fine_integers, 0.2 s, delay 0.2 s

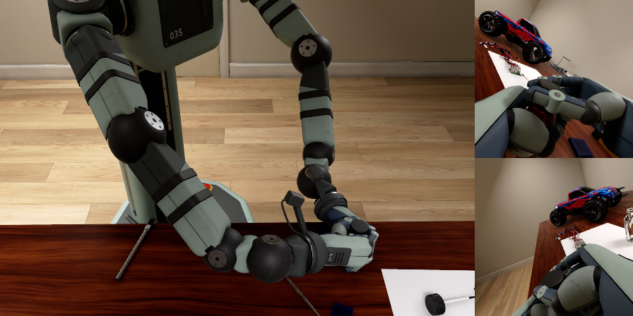R 646 -64 76, -24 92 -32, 97 26 2, 5, tips 17 24 103, 14 46 102, 5 37 46, -8 36 47. L 667 -116 42, 45 -89 -9, -89 -45 0, 0, tips 14 -36 97, 17 -41 103, 4 -34 99, -10 -36 100. Camera 844 -570 659, -54 54 -65, 71 70 -1
64602,-6371,7551,-12069,-16006,-8873,508,1699,2396,10325,1420,4644,10245,522,3682,4604,-838,3569,4660,66722,-11564,4166,16288,-9969,14888,0,1445,-3648,9694,1744,-4101,10255,395,-3429,9851,-983,-3622,9963

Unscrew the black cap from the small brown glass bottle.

63925,-5468,7544,-11602,-16080,-8550,0,2014,6706,7529,2253,1197,7471,527,3778,5245,-835,3497,4730,66424,-12746,4188,16144,-10248,14673,0,1757,-6033,8275,1531,-1850,8874,453,-3320,9772,-933,-3422,9872
